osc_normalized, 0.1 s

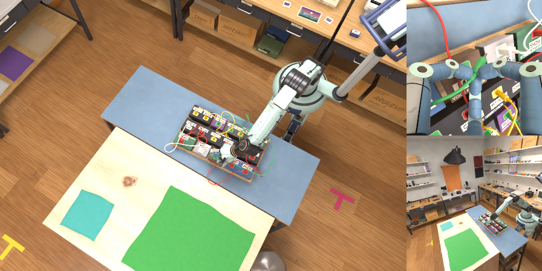R 594 -211 82, 20 -54 -82, -66 -69 29, 7, tips 0 -11 132, 13 7 130, -7 6 132. Base. Camera 1090 -24 1626, -34 -18 -92, -51 86 2

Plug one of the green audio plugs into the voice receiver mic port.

[0.000, 0.002, 0.077, 0.000, 0.000, 0.000, 1.00, 0.000, 0.007, -0.005, -0.009, -0.007, -0.006, 0.006, 0.000, -0.005, 0.000, 0.000, 0.000]
